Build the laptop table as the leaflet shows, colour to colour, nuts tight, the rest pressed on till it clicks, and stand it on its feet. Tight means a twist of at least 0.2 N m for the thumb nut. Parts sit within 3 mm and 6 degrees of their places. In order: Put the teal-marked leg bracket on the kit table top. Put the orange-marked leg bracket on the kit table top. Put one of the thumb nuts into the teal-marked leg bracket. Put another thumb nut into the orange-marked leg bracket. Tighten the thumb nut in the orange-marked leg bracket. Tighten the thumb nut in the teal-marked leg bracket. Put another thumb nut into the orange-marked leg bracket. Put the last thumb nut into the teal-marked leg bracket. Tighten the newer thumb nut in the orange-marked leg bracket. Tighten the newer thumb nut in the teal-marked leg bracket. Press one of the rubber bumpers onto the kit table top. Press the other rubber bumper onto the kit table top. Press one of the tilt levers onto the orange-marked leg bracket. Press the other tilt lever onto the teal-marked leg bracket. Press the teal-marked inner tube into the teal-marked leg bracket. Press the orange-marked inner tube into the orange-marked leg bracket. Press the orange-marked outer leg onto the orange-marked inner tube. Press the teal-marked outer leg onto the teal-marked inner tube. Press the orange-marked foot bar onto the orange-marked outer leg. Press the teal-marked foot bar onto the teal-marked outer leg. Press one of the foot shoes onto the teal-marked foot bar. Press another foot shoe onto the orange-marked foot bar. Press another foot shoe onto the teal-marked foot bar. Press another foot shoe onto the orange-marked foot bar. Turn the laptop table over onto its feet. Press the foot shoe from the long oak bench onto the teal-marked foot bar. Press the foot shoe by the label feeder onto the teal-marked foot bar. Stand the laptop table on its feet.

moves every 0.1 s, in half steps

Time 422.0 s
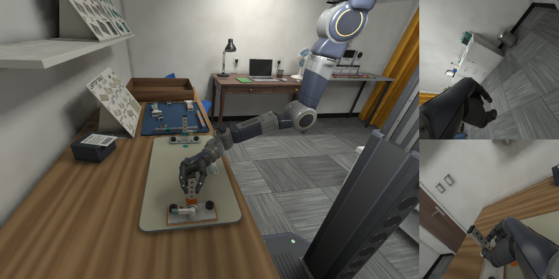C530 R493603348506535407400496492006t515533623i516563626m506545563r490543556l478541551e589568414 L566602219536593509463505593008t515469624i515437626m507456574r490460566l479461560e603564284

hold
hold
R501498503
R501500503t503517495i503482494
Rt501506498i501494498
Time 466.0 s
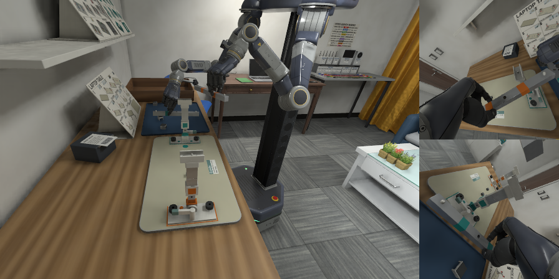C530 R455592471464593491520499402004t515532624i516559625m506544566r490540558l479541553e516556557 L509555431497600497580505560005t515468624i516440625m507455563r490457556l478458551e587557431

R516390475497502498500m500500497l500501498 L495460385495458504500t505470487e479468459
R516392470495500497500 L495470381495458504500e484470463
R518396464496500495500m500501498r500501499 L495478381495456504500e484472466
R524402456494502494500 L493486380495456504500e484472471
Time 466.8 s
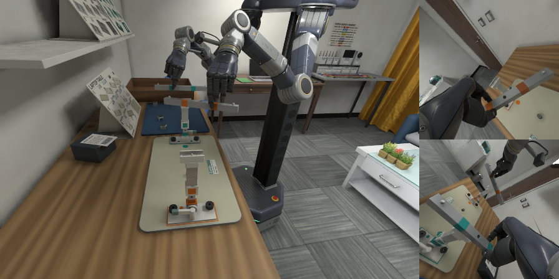C530 R467556448469593482517486402005t515532624i516559625m506545563r490543556l478542551e507546544 L506549377496599489524511596005t515468624i516440625m507455563r490457556l478458551e579544417

R513542480 L492524383493456505500e470466484
R505532498 L492530390493456505500e465464485
R500510504497500501500 L494534403495460504500
R500500504 L496544436496474503500
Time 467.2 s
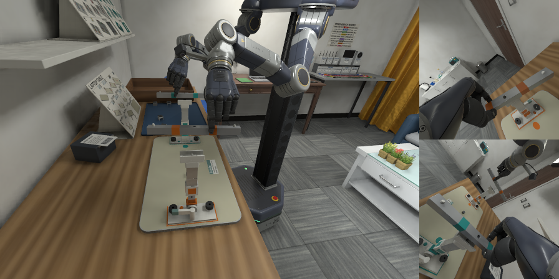C530 R468562445470593480516485402005t515532624i516559625m506545563r490543556l478542551e509548543 L504555351498599486491514599005t515468624i516440625m507455563r490457556l478458551e572536413

L499548470495486502500
L500532491
hold
hold
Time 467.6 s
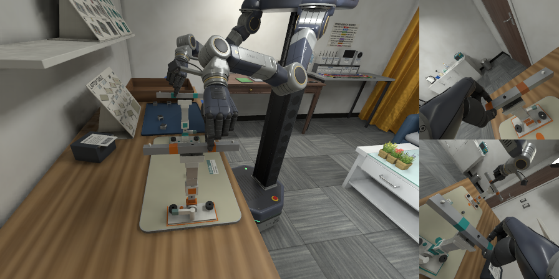C530 R468562445470593480516484402005t515532624i516559625m506545563r490543556l478542551e509549543 L504562347498599484485515598005t515468624i516440625m507455563r490457556l478458551e571536414

hold
hold
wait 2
L502498505
R502496505 L501496507
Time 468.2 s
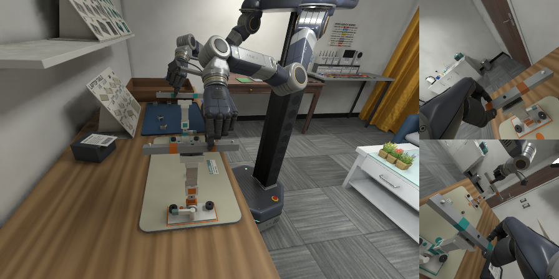C530 R468562445470593480516484402005t515532624i516559625m506545563r490543556l478542551e509549543 L504563347498599484485516598005t515468624i516440625m507455563r490457556l478458551e571536414

L501496507
hold
hold
hold
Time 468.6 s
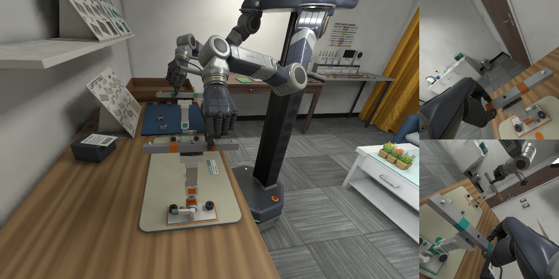C530 R468562445470593480516484402005t515532624i516559625m506545563r490543556l478542551e509549544 L504562348498599484485516598005t515468624i516440625m507455563r490457556l478458551e571536414

R501504503499502497500 L503502504501498503500
R500508504498502492500 L503506504501498507500
R500510504498502492500 L503508506498498508500
R499510506498504492500 L503510506499498506500
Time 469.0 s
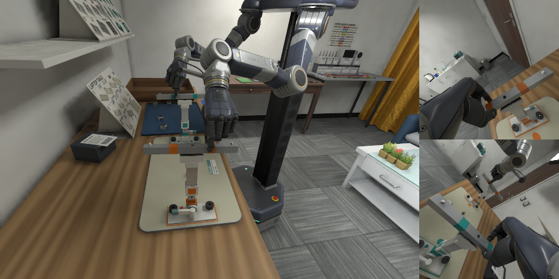C530 R468564445474594480513483402005t515532624i516559625m506545563r490543556l478542551e510549544 L504564348494598483483515597005t515468624i516440625m507455563r490457556l478458551e572538415

R501506507 L501504507
R501500507 L501500507502500501500
R503498504508500502500 L502498505508502502500
R502500501517498503500 L502500501516502504500
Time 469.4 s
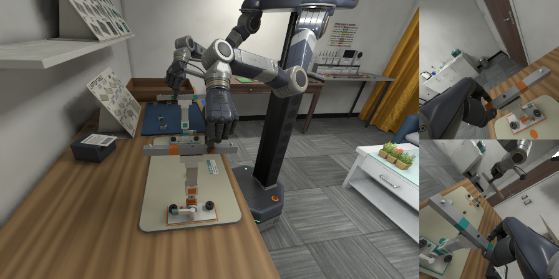C530 R468565446475595482512484402005t515532624i516560625m506545563r490543556l478542551e509549543 L504565348493599486483512598005t516468624i516440625m507455563r490457556l478458551e572538415

R503502499521498503500 L501500498519500503500
R503502499519500503500 L501500498518500501500
R503500499510500508500 L500500500513500498500
R504502500502500508500 L500498500504500493500t503470487i507532483
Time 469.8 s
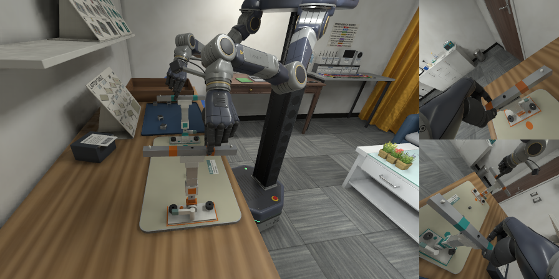C530 R468566445471596494513497401005t515532624i516559625m506545563r490543556l478542551e507545540 L503566348492600499483500599005t516468624i516440625m507455563r490457556l478458551e570535414

R503504502499500506500 L501500503501500494500
R503504504 L501502503
hold
L503500504
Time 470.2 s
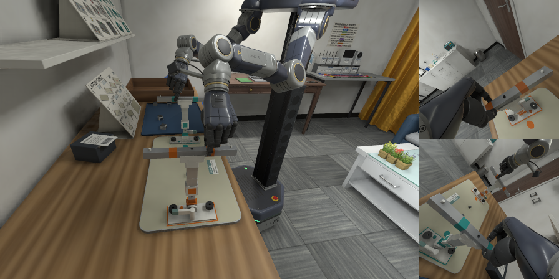C530 R468567445469595493513497401005t515532624i516559625m506545563r490543556l478542551e508546540 L503567347495600500483499599005t515468624i516441625m507455563r490457556l478458551e569533414

hold
hold
R501500503 L503500504
Rt504525490i504477490 L503502504t502477492i505525489
Rt501509498i501492498 Lt501492498i502509497
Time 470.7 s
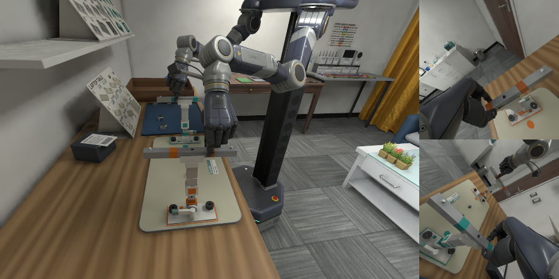C530 R468567445469595493513497401005t515532624i517560626m506545563r490543556l478542551e508546540 L503567347495600500483499599005t515468624i516440625m507455563r490457556l478458551e569534414

Rt500499500i499501500 Lt500501500i500499500
R503496504t499497500i497501499 L501494503t500502500i500498500
R503492504t500497499i499502499 L501492503t500503500i499497500
R501486503t500496500i499503500 L501486503t500503500i499497500
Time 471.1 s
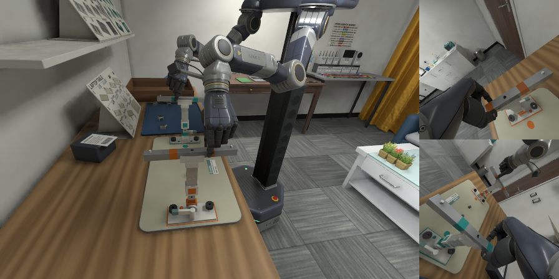C530 R468566445469595493513497401009t515529624i516562625m506545563r490543556l478542551e507546540 L503567347495600500483499599010t515471625i515438625m507455563r490457556l478458551e569533414

R501482503t500506499i500496499m500498511r500497510l501497508 L503480504t500494500i501504500m500501511r500503510l501503509
R501480503t501519495i502483494m500498509r500497508l501498506 L503480504t500494500i501505500
R503482504t503530489i505472488m500500504r500499503l501499502 L501482503t500494500i501506500
R510488506t500499502i500501502m500501504r500500503l500500503 L490486501t500495500i500506500
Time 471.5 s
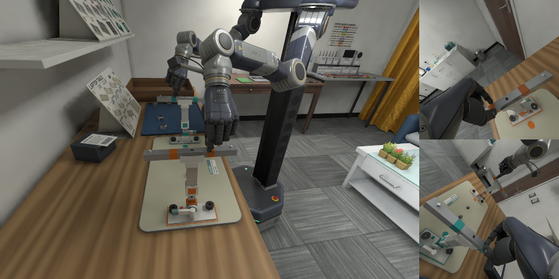C530 R468563445469595493513497401000t515540622i517552622m506543571r490540563l479539557e506544539 L504564347495600500483499599003t515467625i516441626m507457573r490460565l479462559e568532413

R519496506t500498501i499503502m500500503l500500502 L481494501t499495500i500505500
R521500507t502511496i502490496m500499500r500500501l500501500 L479496500t500495500i501506500
R524498506t500501501i500500501m500500501r500500501l500500501 L479496500t500495500i501505500
R524498506t499498502 L479496500i500503499
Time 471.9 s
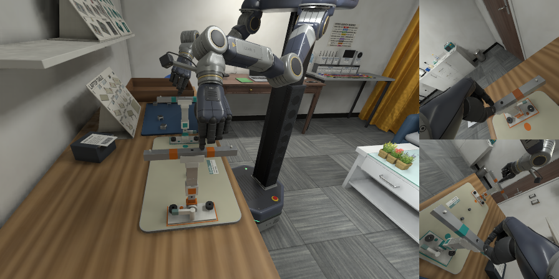C530 R472562446469595493513497401000t516541622i517552623m506543573r490540565l478540558e508546540 L499562347495600500483499599000t515461625i517447626m507456574r490460566l479461560e564528413

R524500506t499499502i499501502 L479498500t501486495i502514494m500500499r500500499l500499499
R524498506t500503501i500498501 L478496499t502478491i504520491m500500497r500500497l500500498
R522500505i500496500 L480498498t500496499i500499500l500499498
R513504505t501510497i502489496m500500499r500500499l501500499 L490502501m500500499r500500499l500500499
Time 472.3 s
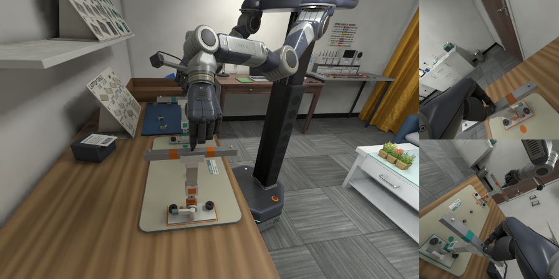C530 R477562447469595493513497401000t515540625i516554626m506544574r490540566l478539560e510548541 L494562346495600500483499599000t514460625i517451625m507456572r490460564l479461558e559523414

R504510505t503523490i505476489m500500497r500500497l501500497 L498508503t505465483i507531482m500500498r500499498l500499498
R501510503t504533483i507467482 L503510504i507533482m500500497r500500497l501499498
R499514502m500500497r500500497l501500497 L503510504m500500497r500500497l501499498
R499516502m500500497r500500497l501501498 L503512502t506469484i506530483m500500497r500500497l501499498
